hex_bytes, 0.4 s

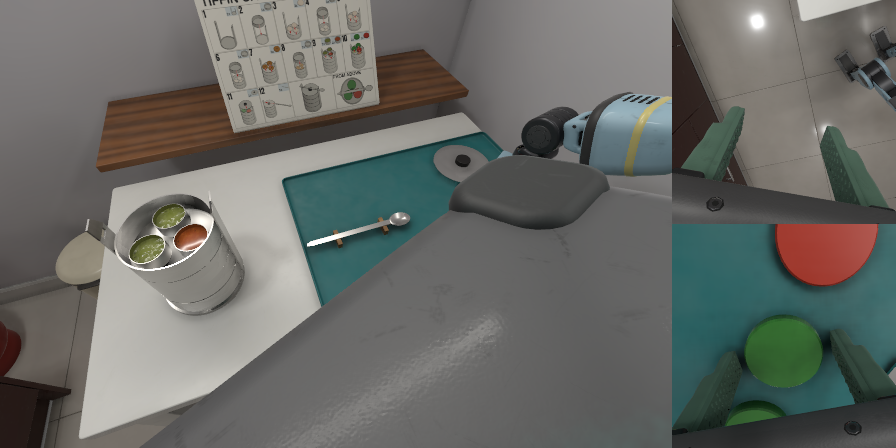R 394 548 457, 0 100 -1, -75 0 66, 72. L -431 250 -80, 0 100 0, 99 0 -15, 62. Base. Head -39 54. Camera 568, 0 81 59, 100 0 0

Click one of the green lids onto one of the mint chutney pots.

8077F68058008008009198008008008008008006E9800800800800800
